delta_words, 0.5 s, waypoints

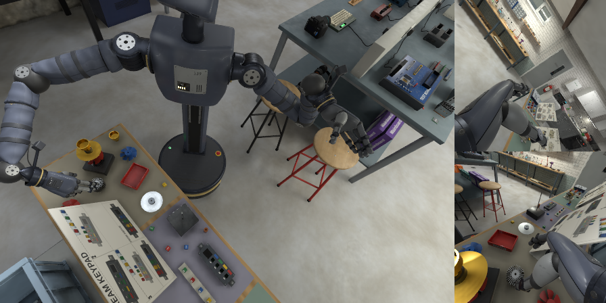R -437 884 302, 17 91 37, 91 0 -41, 82, tips 15 -2 125, 23 95 126, 6 95 126, -10 40 66, -21 40 60. L 417 478 300, -14 3 -99, -98 -14 13, 96, tips 15 12 123, 21 -106 124, 4 -106 125, -13 -107 122, -28 -104 102. Base. Camera 1847, 13 87 47, 99 -14 0

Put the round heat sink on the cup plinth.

R left 10 down 66 away 4 ccw 4 close 1t500500500i500500500m499500500r500500500l500500500 L right 0 B500500500
